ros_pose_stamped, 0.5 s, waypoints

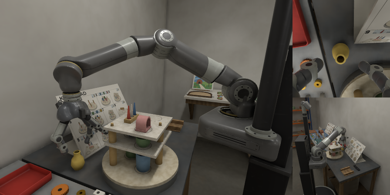R 462 553 108, 0 0 -100, 14 -99 0, 71, tips 0 -48 176, 30 125 157, 0 46 178, -30 123 159. Base. Camera -122 791 441, 66 -71 -24, -73 -68 2
pose: {position: {x: 0.4624, y: 0.5528, z: 0.1080}, orientation: {x: 0.998, y: 0.068, z: 0.000, w: 0.001}}
gripper: {position: 0.0710}
thumb: {thumb_x: 0.0000, thumb_y: -0.0482, thumb_z: 0.1760}
index: {index_x: 0.0303, index_y: 0.1247, index_z: 0.1567}
middle: {middle_x: 0.0000, middle_y: 0.0461, middle_z: 0.1783}
ring: {ring_x: -0.0303, ring_y: 0.1226, ring_z: 0.1589}
base: {forward: 0.0000, left: 0.0000, turn_left: 0.000}

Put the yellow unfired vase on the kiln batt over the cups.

pose: {position: {x: 0.4622, y: 0.5522, z: 0.1027}, orientation: {x: 0.998, y: 0.068, z: 0.001, w: 0.000}}
gripper: {position: 0.0691}
thumb: {thumb_x: 0.0000, thumb_y: -0.0449, thumb_z: 0.1761}
index: {index_x: 0.0303, index_y: 0.1248, index_z: 0.1566}
middle: {middle_x: 0.0000, middle_y: 0.0428, middle_z: 0.1783}
ring: {ring_x: -0.0303, ring_y: 0.1254, ring_z: 0.1561}
